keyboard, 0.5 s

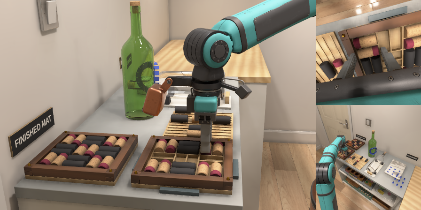R 104 363 801, 0 100 0, -19 0 -98, 59. Camera 405, -1 32 95, 100 3 0

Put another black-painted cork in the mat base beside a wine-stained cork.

> a2 r16 w15 q5 x2
